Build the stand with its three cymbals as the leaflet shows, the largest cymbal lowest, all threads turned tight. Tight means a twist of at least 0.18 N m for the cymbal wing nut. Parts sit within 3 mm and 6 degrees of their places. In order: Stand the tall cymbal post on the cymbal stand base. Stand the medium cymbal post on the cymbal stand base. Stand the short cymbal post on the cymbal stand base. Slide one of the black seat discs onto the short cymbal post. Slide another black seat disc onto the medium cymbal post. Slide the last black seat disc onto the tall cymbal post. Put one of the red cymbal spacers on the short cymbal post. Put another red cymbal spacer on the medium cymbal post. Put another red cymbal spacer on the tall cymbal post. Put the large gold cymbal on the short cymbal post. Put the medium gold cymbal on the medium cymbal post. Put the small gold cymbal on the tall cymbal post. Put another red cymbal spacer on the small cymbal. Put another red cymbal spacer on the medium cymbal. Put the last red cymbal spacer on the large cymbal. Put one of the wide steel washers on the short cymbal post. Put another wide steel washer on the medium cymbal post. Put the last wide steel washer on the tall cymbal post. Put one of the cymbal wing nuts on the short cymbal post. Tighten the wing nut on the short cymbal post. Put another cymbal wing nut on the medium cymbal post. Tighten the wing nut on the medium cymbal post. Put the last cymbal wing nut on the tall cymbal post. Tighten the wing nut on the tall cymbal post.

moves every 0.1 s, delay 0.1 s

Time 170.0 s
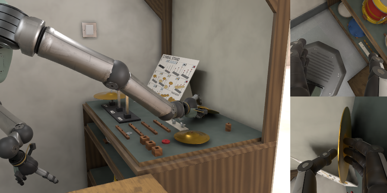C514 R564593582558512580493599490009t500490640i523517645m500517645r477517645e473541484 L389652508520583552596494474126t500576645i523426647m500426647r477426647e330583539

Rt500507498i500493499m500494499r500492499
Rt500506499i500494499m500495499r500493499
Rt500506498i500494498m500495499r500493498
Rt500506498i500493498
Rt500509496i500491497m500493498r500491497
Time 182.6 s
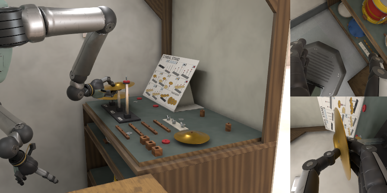C514 R457571596559505581497600496000t500496640i523510646m500510646r477511647e461493521 L389652509520583552596494474126t500576645i523426647m500426647r477426647e330583539

R499481500
R498479500
R494477500
R489476499
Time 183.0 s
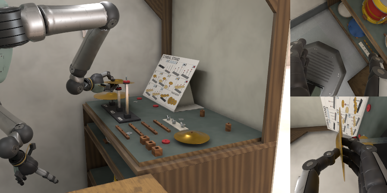C514 R456563596559505581497600495000t500496641i523510646m500510646r477511647e464489516 L389652508520583552596494474126t500576645i523426647m500426647r477426647e330583538

R485478499
R485483500
R490490500
hold
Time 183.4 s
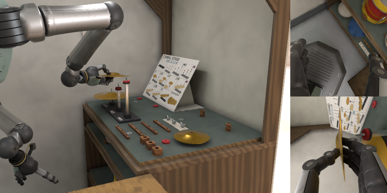C514 R451556596559506581497600495000t500496641i523510646m500510646r477511647e468491512 L389652508520583552596494474126t500576645i523426647m500426647r477426647e330583539

hold
hold
R506506500
R513515499
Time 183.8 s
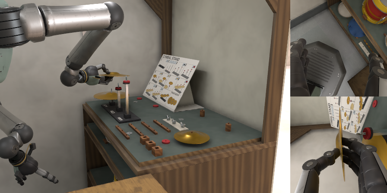C514 R452557596559505581497600496000t500496641i523510646m500510646r477511647e467490513 L389652508520583552596494474126t500576645i523426647m500426647r477426647e330583539

R513518500
R508519500
R503517499
R500516499
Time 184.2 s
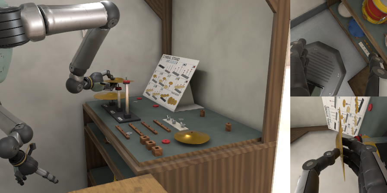C514 R457566596559505581497600496000t500496641i523510646m500510646r477511647e463490518 L389652509520583552596494474126t500576645i523426647m500426647r477426647e330583538

R499509499
hold
hold
hold
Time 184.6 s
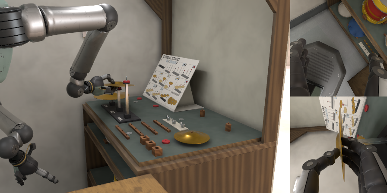C514 R457568596559505581497600496000t500496641i523510646m500510646r477511647e462492519 L389652508520583552596494474126t500576645i523426647m500426647r477426647e330583538

R499501499
R499504499
R498505500m500492496r500487493
R498505500
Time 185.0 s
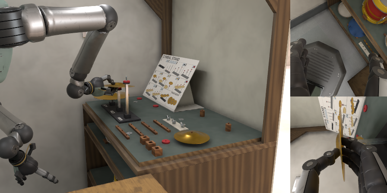C514 R457570596559505581497600496000t500496641i523510646m500510645r477510647e461493520 L389652508520583552596494474126t500576645i523426647m500426647r477426647e330583538

R498505499
R499505499m500492497r500489495
hold
hold
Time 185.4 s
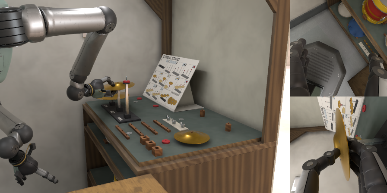C514 R457572596559504581497600496000t500496641i523510646m500510646r477510646e460494521 L389652508520583552596494474126t500576645i523426647m500426647r477426647e330583539

hold
R498494499
R498486499
R499480500
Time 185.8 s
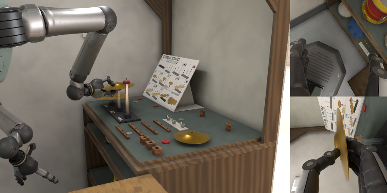C514 R456569596559505581497600496000t500496641i523510646m500510646r477510646e461493520 L389652509520583552596494474126t500576645i523426647m500426647r477426647e330583539

R498479500
R494477500
R489476500
R485478500
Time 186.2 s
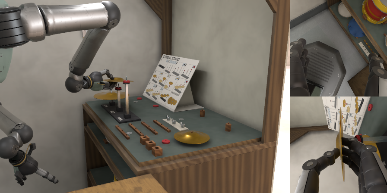C514 R454560596559505581497600496000t500495641i523510646m500510646r477510646e466490515 L389652508520583552596494474126t500576645i523426647m500426647r477426647e330583538

R485483500
R490490500
hold
hold
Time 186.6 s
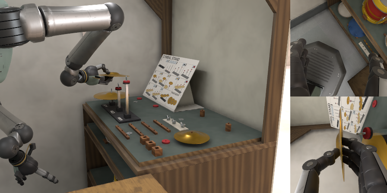C514 R451556596559506581497600495000t500495641i523510646m500510646r477510646e468492512 L389652508520583552596494474126t500576645i523426647m500426647r477426647e330583539

hold
R506506498
R514513496
R514517497
